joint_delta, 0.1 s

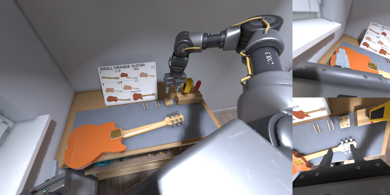R joints 106 56 -118 105 -72 3 -25, 485 -424 238, 2 0 -100, -30 -95 0, 54. L joints -32 3 -13 142 14 -33 -10, 393 226 221, 97 -3 -26, -3 -100 0, 0. Torso joints 854. Base. Camera 118 -39 747, 58 -32 -75, -49 -87 0

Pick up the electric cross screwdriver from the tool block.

R542544478404466543369500 L501500500500500499500500 B500500500
